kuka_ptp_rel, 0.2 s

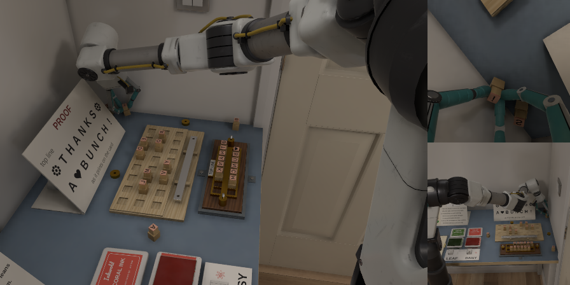R joints 29 54 -30 53 38 -72 -24, 469 -800 32, -2 -39 -92, 96 25 -13, 9, tips 0 -19 200, 6 5 200, -5 5 200. Torso joints 489. Base. Camera 233 159 691, -5 -77 -64, -100 3 5

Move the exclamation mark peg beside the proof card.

PTP_REL {A1 -0.19, A2 0.50, A3 0.31, A4 0.97, A5 0.18, A6 -0.71, A7 0.11}
GRIP(0.0)
SET_thumb({thumb_x 0.0, thumb_y -6.6, thumb_z 2.2})
SET_index({index_x 2.2, index_y 4.6, index_z 1.6})
SET_middle({middle_x -3.5, middle_y 2.9, middle_z 1.5})
